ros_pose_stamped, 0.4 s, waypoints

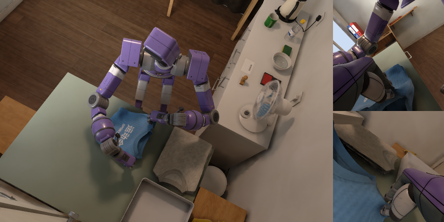R 601 -102 870, 2 4 -100, 34 94 5, 3, tips 16 28 124, 21 47 125, 3 45 124, -13 47 122. L 346 -3 941, -4 -17 -98, 22 96 -18, 0, tips 16 -40 125, 21 -51 126, 5 -51 126, -13 -47 121. Base. Camera 948 -108 2426, -41 11 -91, -10 98 16
right_pose: {position: {x: 0.6012, y: -0.1024, z: 0.8705}, orientation: {x: 0.170, y: 0.985, z: 0.023, w: 0.004}}
right_gripper: {position: 0.0026}
right_thumb: {thumb_x: 0.0159, thumb_y: 0.0285, thumb_z: 0.1242}
right_index: {index_x: 0.0212, index_y: 0.0469, index_z: 0.1245}
right_middle: {middle_x: 0.0030, middle_y: 0.0452, middle_z: 0.1245}
right_ring: {ring_x: -0.0129, ring_y: 0.0467, ring_z: 0.1220}
left_pose: {position: {x: 0.3458, y: -0.0030, z: 0.9413}, orientation: {x: -0.113, y: -0.990, z: 0.088, w: 0.011}}
left_gripper: {position: 0.0000}
left_thumb: {thumb_x: 0.0156, thumb_y: -0.0402, thumb_z: 0.1247}
left_index: {index_x: 0.0210, index_y: -0.0512, index_z: 0.1259}
left_middle: {middle_x: 0.0054, middle_y: -0.0511, middle_z: 0.1257}
left_ring: {ring_x: -0.0129, ring_y: -0.0468, ring_z: 0.1215}
base: {forward: 0.0000, left: 0.0000, turn_left: 0.000}

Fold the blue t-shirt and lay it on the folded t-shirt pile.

right_pose: {position: {x: 0.6078, y: -0.0826, z: 0.8275}, orientation: {x: 0.171, y: 0.985, z: 0.010, w: 0.001}}
right_gripper: {position: 0.0000}
right_thumb: {thumb_x: 0.0189, thumb_y: 0.0645, thumb_z: 0.1092}
right_index: {index_x: 0.0182, index_y: 0.0279, index_z: 0.1145}
right_middle: {middle_x: 0.0052, middle_y: 0.0371, middle_z: 0.1195}
right_ring: {ring_x: -0.0129, ring_y: 0.0477, ring_z: 0.1220}
left_pose: {position: {x: 0.3518, y: 0.0151, z: 0.9180}, orientation: {x: -0.105, y: -0.991, z: 0.088, w: 0.011}}
left_gripper: {position: 0.0003}
left_thumb: {thumb_x: 0.0202, thumb_y: -0.0762, thumb_z: 0.1050}
left_index: {index_x: 0.0187, index_y: -0.0278, index_z: 0.1141}
left_middle: {middle_x: 0.0048, middle_y: -0.0400, middle_z: 0.1191}
left_ring: {ring_x: -0.0128, ring_y: -0.0476, ring_z: 0.1214}
base: {forward: 0.0000, left: -0.0001, turn_left: 0.000}
